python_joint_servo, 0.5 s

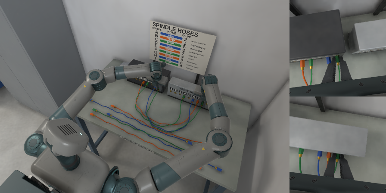R joints 109 45 -102 71 -85 83 -152, 765 -405 62, 24 -1 -97, -3 -100 0, 15. L joints 105 -4 -96 55 89 -82 58, 775 -98 62, 34 -1 -94, -3 -100 0, 14. Torso joints 511. Base. Camera -85 -398 1006, 60 29 -75, 43 -90 0
right.servo_j([1.899, 0.778, -1.774, 1.241, -1.480, 1.454, -2.661])
right.gripper.move(0.015)
left.servo_j([1.831, -0.069, -1.670, 0.967, 1.552, -1.436, 1.013])
left.gripper.move(0.014)
torso.move(0.511)
base.move(0.000, 0.000, 0.000)

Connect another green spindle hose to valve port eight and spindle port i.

right.servo_j([1.900, 0.778, -1.773, 1.239, -1.478, 1.455, -2.663])
right.gripper.move(0.030)
left.servo_j([1.831, -0.069, -1.670, 0.967, 1.553, -1.437, 1.013])
left.gripper.move(0.029)
